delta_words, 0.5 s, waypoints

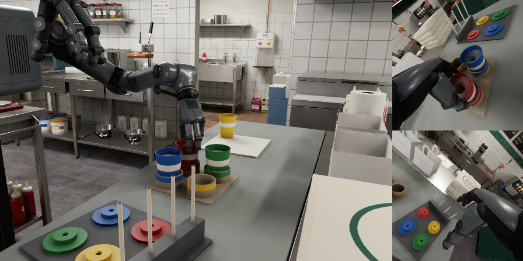R -213 25 545, 0 100 0, 94 0 -35, 96, tips 17 -13 122, 29 106 123, 6 107 125, -18 107 121. L -20 298 930, -1 100 0, -33 0 94, 69, tips 16 -4 124, 27 -90 125, 6 -89 125, -14 -42 56. Camera 392, 0 26 96, 100 -1 0

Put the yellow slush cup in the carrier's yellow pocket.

R right 0 L right 8 up 38 away 19 ccw 4 open 23t501511500i501489500m500488500r500502509
